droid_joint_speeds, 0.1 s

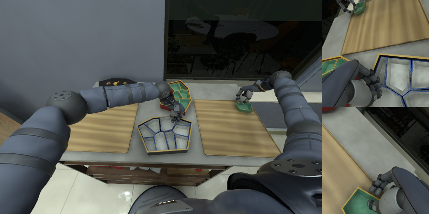R joints 29 62 -5 51 72 -76 -31, 481 -652 834, -21 12 -97, 98 1 -21, 14, tips 15 33 124, 24 62 126, 6 61 125, -10 40 66, -21 39 59. L joints 85 -6 -102 72 96 -53 -3, 450 -188 848, -14 19 -97, -16 96 21, 0, tips 15 -39 124, 24 -53 125, 6 -53 125, -10 -42 56, -22 -42 51. Torso joints 661. Base. Head -16 49. Camera 125 -21 1369, 63 -18 -75, -27 -96 0

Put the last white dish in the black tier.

[0.00, 0.00, 0.00, 0.00, 0.00, 0.00, 0.00, 0.88, -0.001, 0.026, 0.000, -0.002, -0.032, -0.001, 0.000, -0.020, 0.000, 0.000, 0.000, 0.000, 0.000, 0.000, 0.000, 0.00, 0.00, 0.00, 0.00, 0.00, 0.00, 0.00, 1.00, -0.005, 0.034, 0.015, 0.002, -0.013, 0.005, -0.001, -0.021, 0.011, 0.000, 0.000, 0.000, 0.000, 0.000, 0.000, 0.000, 0.000, 0.000, 0.00, 0.00, 0.00]
